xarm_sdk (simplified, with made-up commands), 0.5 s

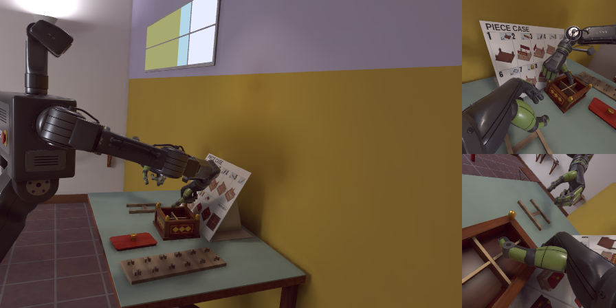R 573 -69 63, 2 4 -100, -4 100 4, 0, tips 101 28 85, 19 35 69, 6 36 69, -10 40 66, -22 39 60. L 510 119 139, -38 -60 -70, -83 56 -3, 34, tips 15 -22 125, 23 -71 126, 6 -71 126, -10 -40 66, -22 -39 60. Base. Camera -259 -1228 535, 66 73 -15, 75 -66 10
right.set_servo_cartesian([572.7, -69.2, 62.5, 177.7, 1.4, -177.8])
right.set_gripper_position(0)
right.move_thumb(100.7, 27.6, 84.5)
right.move_index(19.4, 35.5, 68.5)
right.move_middle(6.2, 36.1, 69.1)
right.move_ring(-9.5, 40.4, 65.6)
right.move_little(-21.5, 39.1, 59.7)
left.set_servo_cartesian([510.1, 119.2, 139.5, -177.3, -45.4, -125.9])
left.set_gripper_position(302)
left.move_thumb(14.9, -22.2, 124.7)
left.move_index(23.4, -71.4, 125.5)
left.move_middle(5.9, -71.1, 125.7)
left.move_ring(-9.6, -39.9, 66.5)
left.move_little(-21.6, -38.8, 59.6)
base.move(0.0, 0.0, 0.0)

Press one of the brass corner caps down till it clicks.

right.set_servo_cartesian([566.7, -71.8, 72.7, 179.8, 0.3, -177.8])
right.set_gripper_position(5)
right.move_thumb(109.5, 34.7, 68.6)
right.move_index(21.0, 37.6, 70.9)
right.move_middle(4.4, 39.2, 75.0)
right.move_ring(-9.5, 40.4, 65.7)
right.move_little(-21.4, 39.0, 59.0)
left.set_servo_cartesian([514.5, 119.1, 137.0, -177.5, -45.6, -125.8])
left.move_thumb(15.0, -21.5, 124.4)
left.move_index(23.0, -71.3, 125.5)
left.move_middle(5.5, -71.2, 125.7)
left.move_ring(-9.6, -39.9, 66.4)
left.move_little(-21.5, -38.7, 59.6)
base.move(0.0, 0.1, 0.0)
